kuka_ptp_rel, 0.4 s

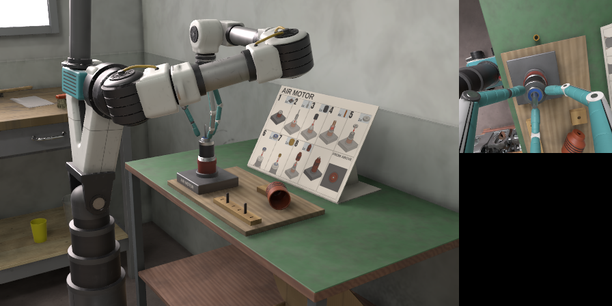R joints 111 29 -89 116 -74 92 -50, 369 -7 997, 0 0 -100, 74 -67 0, 37, tips 0 -26 200, 22 12 200, -22 13 200. Torso joints 286. Camera -433 -1378 1424, 52 80 -30, 84 -54 0

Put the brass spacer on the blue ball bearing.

PTP_REL {A1 5.38, A2 -3.27, A3 1.53, A4 -5.34, A5 5.58, A6 2.39, A7 5.79}
GRIP(36.0)
SET_thumb({thumb_x 0.0, thumb_y 1.5, thumb_z 0.2})
SET_index({index_x -1.1, index_y -0.3, index_z 0.2})
SET_middle({middle_x 0.6, middle_y -1.0, middle_z 0.1})
SET_torso({t1 -1.0})
